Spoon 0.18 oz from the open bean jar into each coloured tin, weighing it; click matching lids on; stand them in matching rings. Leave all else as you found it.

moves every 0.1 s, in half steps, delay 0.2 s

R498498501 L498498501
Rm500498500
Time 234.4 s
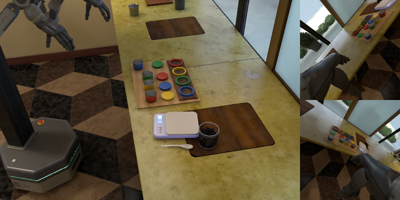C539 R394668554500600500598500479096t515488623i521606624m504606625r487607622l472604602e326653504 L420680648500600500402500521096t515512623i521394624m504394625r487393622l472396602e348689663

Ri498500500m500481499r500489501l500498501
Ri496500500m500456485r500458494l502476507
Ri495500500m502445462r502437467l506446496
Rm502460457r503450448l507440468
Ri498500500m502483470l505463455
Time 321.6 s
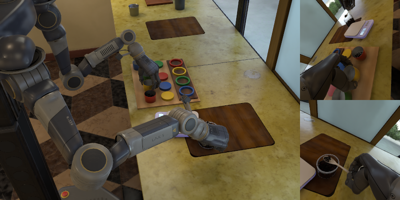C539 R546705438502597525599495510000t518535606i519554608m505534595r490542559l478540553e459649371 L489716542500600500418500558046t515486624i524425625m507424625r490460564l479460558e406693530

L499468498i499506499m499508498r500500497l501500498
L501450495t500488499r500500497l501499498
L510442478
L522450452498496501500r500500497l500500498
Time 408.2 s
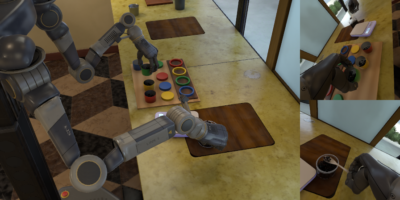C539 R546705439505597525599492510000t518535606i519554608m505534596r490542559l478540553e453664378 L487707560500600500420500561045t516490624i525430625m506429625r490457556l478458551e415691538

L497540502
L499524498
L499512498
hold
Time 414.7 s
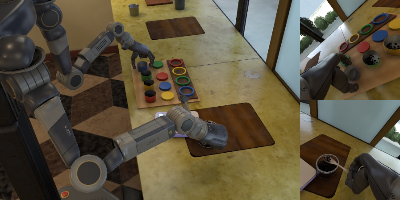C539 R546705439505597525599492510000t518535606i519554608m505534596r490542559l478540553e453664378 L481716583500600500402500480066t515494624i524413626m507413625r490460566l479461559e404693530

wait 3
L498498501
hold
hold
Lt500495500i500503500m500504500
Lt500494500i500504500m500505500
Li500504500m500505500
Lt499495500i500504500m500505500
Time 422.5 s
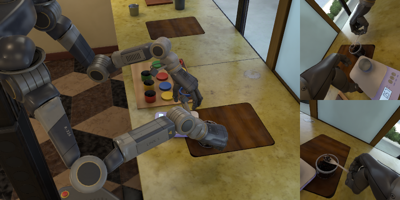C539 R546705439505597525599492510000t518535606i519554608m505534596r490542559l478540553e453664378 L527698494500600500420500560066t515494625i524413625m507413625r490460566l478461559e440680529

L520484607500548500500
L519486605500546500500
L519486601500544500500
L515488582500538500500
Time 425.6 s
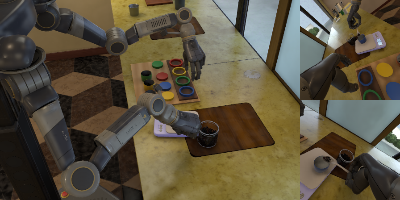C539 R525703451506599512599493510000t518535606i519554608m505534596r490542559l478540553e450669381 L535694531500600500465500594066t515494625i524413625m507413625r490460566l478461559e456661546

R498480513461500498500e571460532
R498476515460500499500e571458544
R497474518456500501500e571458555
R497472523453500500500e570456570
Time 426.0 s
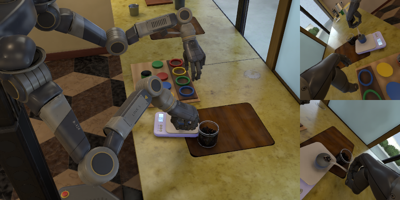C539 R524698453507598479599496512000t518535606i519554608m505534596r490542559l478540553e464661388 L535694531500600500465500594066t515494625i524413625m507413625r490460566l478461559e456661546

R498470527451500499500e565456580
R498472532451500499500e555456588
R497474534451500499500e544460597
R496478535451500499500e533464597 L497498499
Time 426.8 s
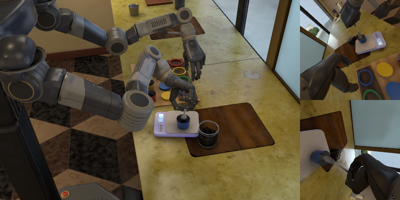C539 R524687463507563423599503512000t518535606i519554608m505534596r490542559l478540553e483645424 L535694531500600500465500594066t515494625i524413625m507413625r490460566l478461559e456661546

R501470495
R513468483498500501500
R528470469
R542482458497500499500
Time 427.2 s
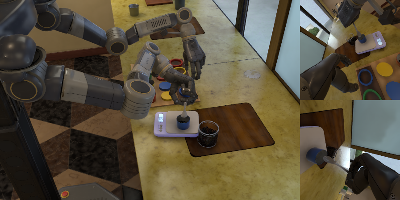C539 R525682464508555417599504512000t518535606i519554608m505534596r490542559l478540553e484642426 L535694531500600500465500594066t515494625i524413625m507413625r490460566l478461559e456661546

R553494449
R556502445e503488466
R554504446e502488468
R547512453500500500500
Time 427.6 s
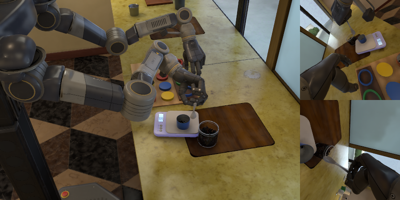C539 R536679454508554416599504512000t518535606i519554608m505534596r490542559l478540553e485639418 L535694531500600500465500594066t515494625i524413625m507413625r490460566l478461559e456661546

R535522465
R520538483499500498500
R508550498
R500552507
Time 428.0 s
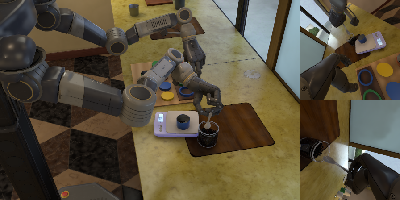C539 R545683445507553416599504511000t518535606i519554608m505534596r490542559l478540553e484640415 L535694531500600500465500594066t515494625i524413625m507413625r490460566l478461559e456661546

R498546508503500501500
R497540507512498500500
R497536502519498500500e496510489
R496530498528500500500e493510474
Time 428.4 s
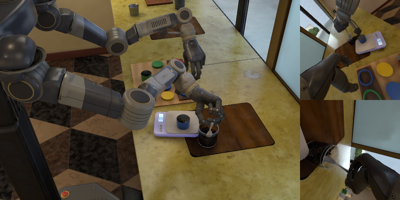C539 R546695447508556418599504512000t518535606i519554608m505534596r490542559l478540553e483646417 L535694531500600500465500594066t515494625i524413625m507413625r490460566l478461559e456661546

R498524497535500500500
R498522497538500501500
R498516497538500501500
R498510492537500499500
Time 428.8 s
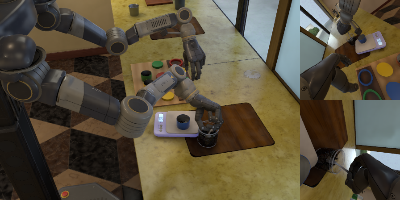C539 R546702447507574433599501513000t518535606i519554608m505534596r490542559l478540553e480649409 L535694531500600500465500594066t515494625i524413625m507413625r490460566l478461559e456661546

R499502487535500500500
R497498483536500502500
R498494480536500502500e471512448
R498494478535500500500e469512449
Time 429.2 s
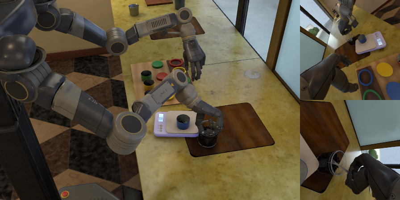C539 R546704446507590457599498512000t518535606i519554608m505534596r490542559l478540553e475653397 L535694531500600500465500594066t515494625i524413625m507413625r490460566l478461559e456661546

R498494478535500500500e464516452
R498496478536500502500
R498498478538500501500
R498500480537500499500
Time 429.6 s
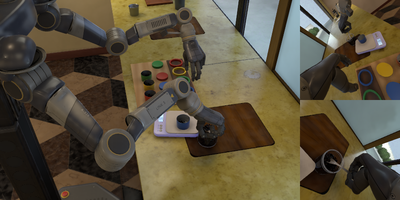C539 R546703442507598479599496512000t518535606i519554608m505534596r490542559l478540553e467657386 L535694531500600500465500594066t515494625i524413625m507413625r490460566l478461559e456661546

R497504483537500499500
R497506488536500502500
R498506492533500501500e471516487
R500506496525500499500
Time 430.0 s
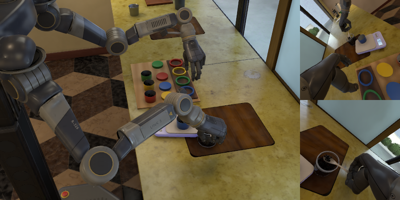C539 R546704439506600508599493510000t518535606i519554608m505534596r490542559l478540553e456663380 L535694531500600500465500594066t515494625i524413625m507413625r490460566l478461559e456661546

R499504498516500500500
hold
R496498500503500501500
hold
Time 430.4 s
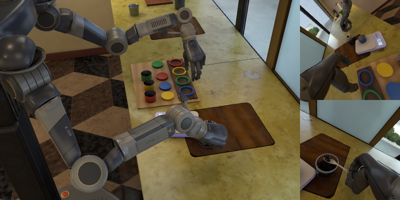C539 R546705439506597524599492509000t518535606i519554608m505534596r490542559l478540553e453665379 L535694531500600500465500594066t515494625i524413625m507413625r490460566l478461559e456661546

hold
hold
hold
hold
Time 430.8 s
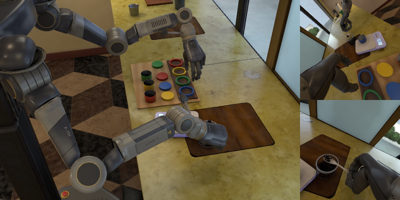C539 R546705439506597525599492509000t518535606i519554608m505534596r490542559l478540553e452665379 L535694531500600500465500594066t515494625i524413625m507413625r490460566l478461559e456661546

R493498504
R485498509
R473498514497500499500
R465498519
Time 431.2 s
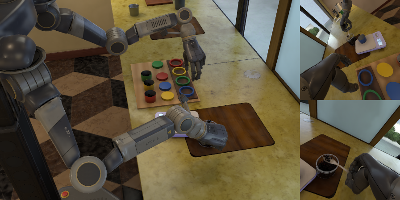C539 R545705440506597525599492509000t518535606i519554608m505534596r490542559l478540553e452666379 L535694531500600500465500594066t515494625i524413625m507413625r490460566l478461559e456661546

R461496521497500499500
R459496520
R457498521497500502500e491508501
R458498523497500502500e494506501
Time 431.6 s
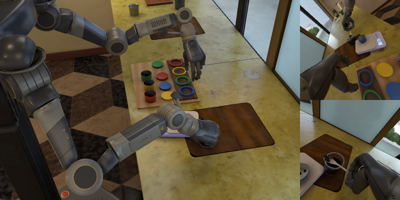C539 R537705444506597523599491509000t518535606i519554608m505534596r490542559l478540553e448669379 L535694531500600500465500594066t515494625i524413625m507413625r490460566l478461559e456661546

R460496522496500500500
R460496522496500500500
R465494519491500501500
R473490517484500500500
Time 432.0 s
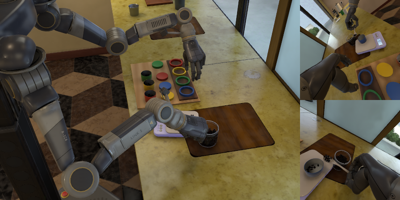C539 R529704448506598520599492509000t518535606i519554608m505534596r490542559l478540553e445672380 L535694531500600500465500594066t515494625i524413625m507413625r490460566l478461559e456661546

R483486515475500501500
R493482511468500501500
R497480511464500498500
R497478511461500498500e570460530
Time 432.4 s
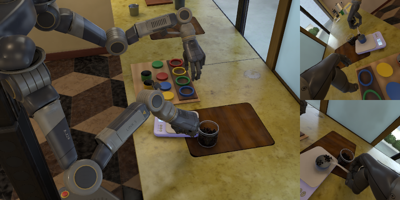C539 R524702451505600505599494510000t518535606i519554608m505534596r490542559l478540553e452669383 L535694531500600500465500594066t515494625i524413625m507413625r490460566l478461559e456661546

R498476515460500499500e573454540
R498474520458500500500
R497474523453500500500
R498472527451500499500
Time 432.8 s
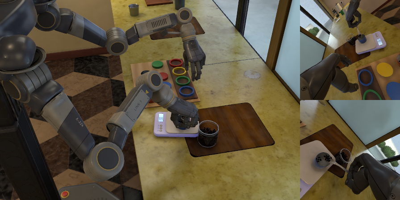C539 R525697453507597475599496511000t518535606i519554608m505534596r490542559l478540553e467660392 L535694531500600500465500594066t515494625i524413625m507413625r490460566l478461559e456661546

R498472532451500499500
R496474533451500499500
R496478535451500499500e536458595
R496480535453500500500
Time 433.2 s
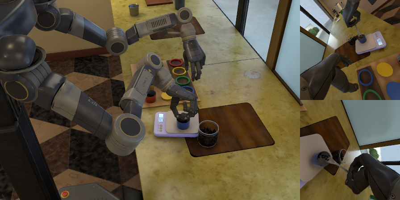C539 R525691458507581442599500512000t518535606i519554608m505534596r490542559l478540553e479651410 L535694531500600500465500594066t515494625i524413625m507413625r490460566l478461559e456661546

R498484527464500498500
R497488518476498498500
R499480505486498499500
R502468496
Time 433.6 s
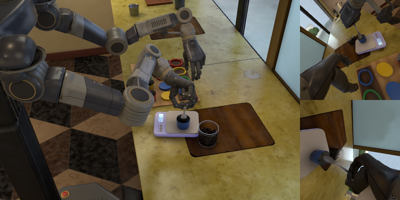C539 R524686464507559419599503511000t518535606i519554608m505534596r490542559l478540553e483645426 L535694531500600500465500594066t515494625i524413625m507413625r490460566l478461559e456661546

R515466482498500501500
R528472469498500501500
R542482458
R552494450499500498500
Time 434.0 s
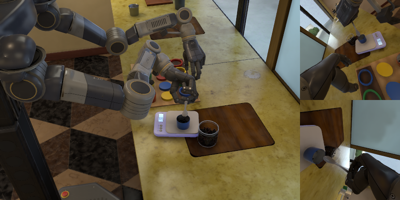C539 R527680462508555417599504512000t518535606i519554608m505534596r490542559l478540553e484642425 L535694531500600500465500594066t515494625i524413625m507413625r490460566l478461559e456661546

R556500445497500499500e504486467
R557504447
R548512455
R536524467
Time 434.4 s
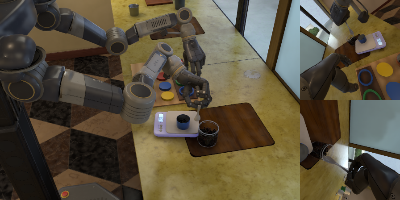C539 R539679451507553416599504511000t518535606i519554608m505534596r490542559l478540553e485639417 L535694531500600500465500594066t515494625i524413625m507413625r490460566l478461559e456661546

R519538484
R505548497
R499552505
R498548508502500499500
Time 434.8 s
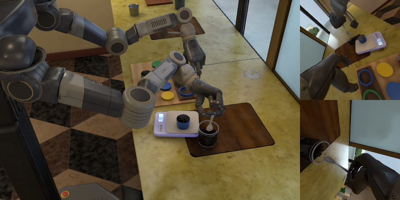C539 R546686446507553416599504511000t518535606i519554608m505534596r490542559l478540553e484643416 L535694531500600500465500594066t515494625i524413625m507413625r490460566l478461559e456661546

R498542508509500499500
R498534504519500500500e494512490
R498530497528500500500e493508469
R497526495535500500500
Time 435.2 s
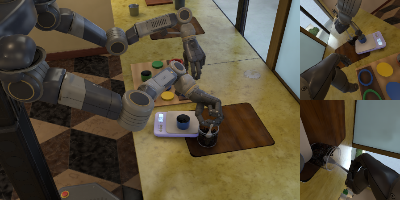C539 R546696448507557418599504511000t518535606i519554608m505534596r490542559l478540553e482647417 L535694531500600500465500594066t515494625i524413625m507413625r490460566l478461559e456661546

R497520495538500501500
R497516495538500501500
R498510492538500501500
R498502489537500499500
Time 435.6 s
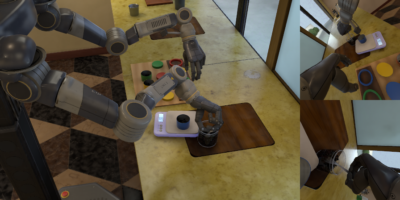C539 R546703447507579439599501512000t518535606i519554608m505534596r490542559l478540553e479651407 L535694531500600500465500594066t515494625i524413625m507413625r490460566l478461559e456661546

R500496484535500500500
R499494479536500502500
R498494478536500502500e467514450
R497494479535500500500e466512451
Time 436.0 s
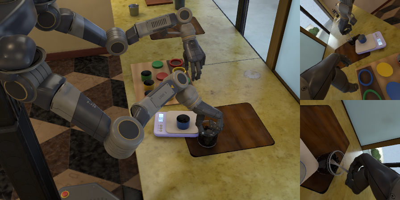C539 R546704445506593463599498512000t518535606i519555608m505534596r490542559l478540553e473655395 L535694531500600500465500594066t515494625i524413625m507413625r490460566l478461559e456661546

R497496479535500500500
R498498478538500501500
R498502480538500501500
R498504485537500499500
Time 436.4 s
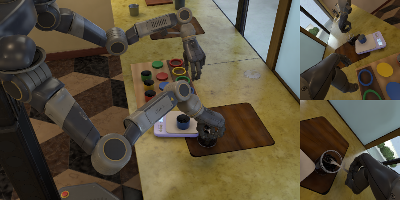C539 R546703442506599486599496511000t518535606i519554608m505534596r490542559l478540553e464659385 L535694531500600500465500594066t515494625i524413625m507413625r490460566l478461559e456661546

R497506488535500500500
R498506492533500501500
R500506496526500501500
R498502497516500500500e490504495
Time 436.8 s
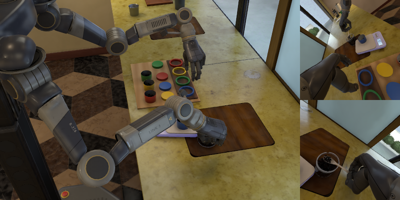C539 R546705440506599514599493509000t518535606i519554608m505534596r490542559l478540553e454665381 L535694531500600500465500594066t515494625i524413625m507413625r490460566l478461559e456661546

R497500499
R498500501502500499500
R497500502
hold
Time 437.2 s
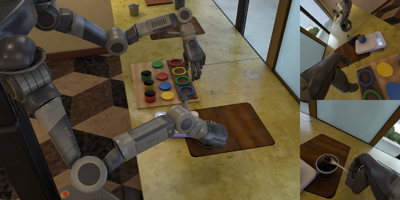C539 R546705440506597524599492509000t518535606i519554608m505534596r490542559l478540553e452666380 L535694531500600500465500594066t515494625i524413625m507413625r490460566l478461559e456661546

hold
hold
hold
hold
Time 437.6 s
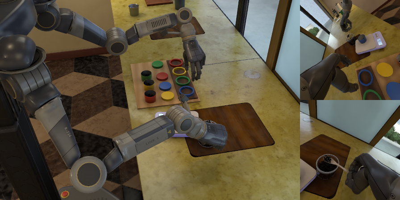C539 R546705440506597525599492508000t518535606i519554608m505534596r490542559l478540553e452666380 L535694531500600500465500594066t515494625i524413625m507413625r490460566l478461559e456661546

R492496502
R485496507
R475498513498500501500
R465498516
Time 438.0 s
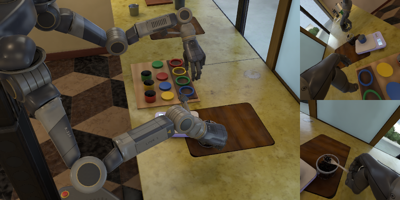C539 R545705440506597525599492509000t518535606i519554608m505534596r490542559l478540553e451667380 L535694531500600500465500594066t515494625i524413625m507413625r490460566l478461559e456661546

R460496522497500499500
R458496523
R459498520497500499500
R459498520e489508502
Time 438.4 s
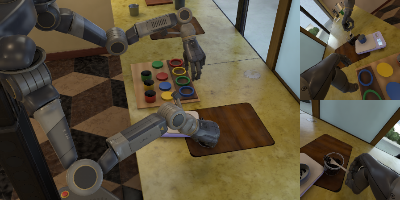C539 R538705444506597523599492509000t518535606i519554608m505534596r490542559l478540553e448670380 L535694531500600500465500594066t515494625i524413625m507413625r490460566l478461559e456661546

R460496522498500501500
R460496519497500502500
R465494519491500501500
R471490518486500499500
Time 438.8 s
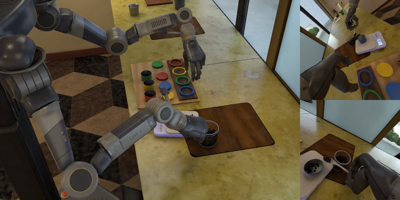C539 R530704448506597521599492508000t518535606i519554608m505534596r490542559l478540553e444673381 L535694531500600500465500594066t515494625i524413625m507413625r490460566l478461559e456661546

R480488514477500500500
R492484510469500500500
R496480509465500500500
R497480511462500499500e569460526
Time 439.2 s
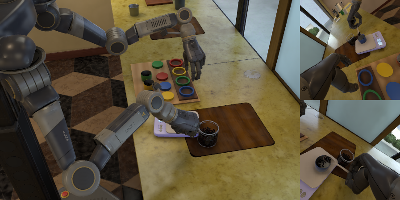C539 R524702451506600507599493509000t518535606i519554608m505534596r490542559l478540553e450671383 L535694531500600500465500594066t515494625i524413625m507413625r490460566l478461559e456661546

R498478515461500500500
R497476518458500500500
R497474523455500499500
R498472524453500500500
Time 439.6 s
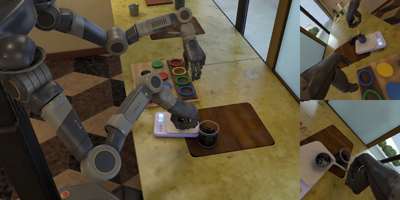C539 R524698453506597478599496511000t518535606i519554608m505534596r490542559l478540553e465662391 L535694531500600500465500594066t515494625i524413625m507413625r490460566l478461559e456661546

R499472529453500500500
R496472533452500498500e552454586
R496476535451498499500e542456589
R497480534452498498500e529464590
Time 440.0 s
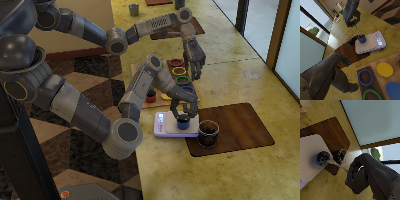C539 R524692457507584446599500511000t518535606i519554608m505534596r490542559l478540553e478653408 L535694531500600500465500594066t515494625i524413625m507413625r490460566l478461559e456661546

R497486530460500499500
R497488523471500499500
R497482511483500499500
R500474500491500501500
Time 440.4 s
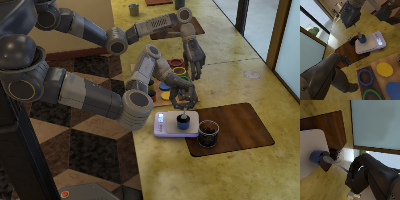C539 R524686464508559420599503512000t518535606i519554608m505534596r490542559l478540553e482647425 L535694531500600500465500594066t515494625i524413625m507413625r490460566l478461559e456661546

R507468489
R517466478497500499500
R533478466
R546490456
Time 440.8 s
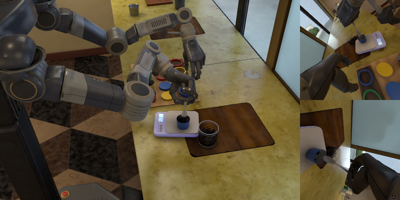C539 R526681463507556417599503511000t518535606i519554608m505534596r490542559l478540553e484643425 L535694531500600500465500594066t515494625i524413625m507413625r490460566l478461559e456661546

R555496448
R557502447e504488467
R552506450497500499500e502488473
R544512457
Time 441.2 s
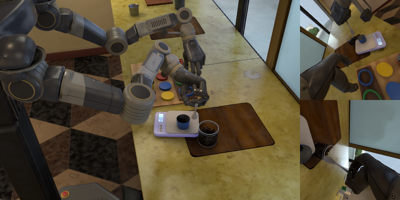C539 R537679453507555417599504511000t518535606i519554608m505534596r490542559l478540553e484641418 L535694531500600500465500594066t515494625i524413625m507413625r490460566l478461559e456661546

R528526474
R515542486
R506548499
R499550505502498499500
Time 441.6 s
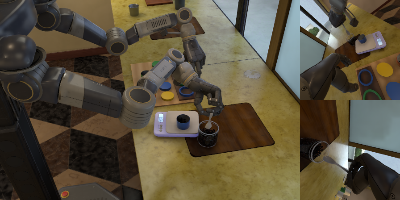C539 R546685446507554416599504511000t518535606i519554608m505534596r490542559l478540553e484643415 L535694531500600500465500594066t515494625i524413625m507413625r490460566l478461559e456661546

R497544507509500499500
R497536502516500500500
R496530498526500501500
R497526495533500501500e488512461
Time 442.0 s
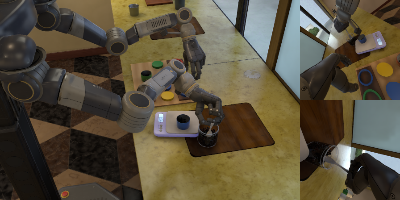C539 R546695447507559419599503511000t518535606i519554608m505534596r490542559l478540553e482648416 L535694531500600500465500594066t515494625i524413625m507413625r490460566l478461559e456661546

R499522494538500501500e488512456
R499518494538500501500e484514454
R498510492538500501500
R498504489538500501500
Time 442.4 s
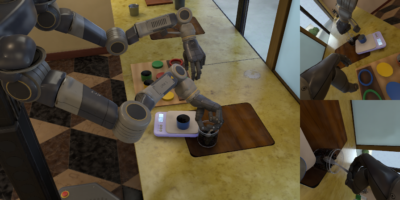C539 R546701446507576435599501512000t518535606i519554608m505534596r490542559l478540553e479651406 L535694531500600500465500594066t515494625i524413625m507413625r490460566l478461559e456661546

R498500485537500499500
R498496480537500499500
R497496479538500501500
R497498479538500501500
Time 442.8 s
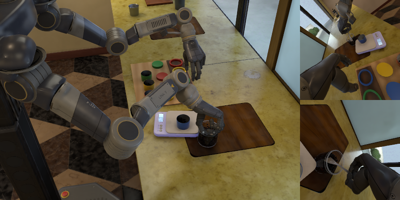C539 R546702445507591460599498511000t518535606i519554608m505534596r490542559l478540553e472656394 L535694531500600500465500594066t515494625i524413625m507413625r490460566l478461559e456661546

R499500479538500501500
R499502479538500501500e461518465
R497504483537500499500
R497506488537500499500
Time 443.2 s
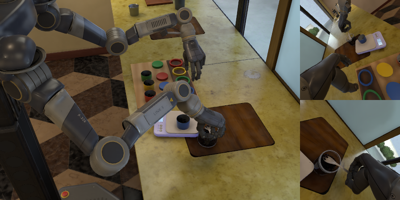C539 R546703441506599491599495510000t518535606i519554608m505534596r490542559l478540553e463661385 L535694531500600500465500594066t515494625i524413625m507413625r490460566l478461559e456661546

R497510490536498502500
R498508492532500502500
R500506496523500500500
R499504498516500500500
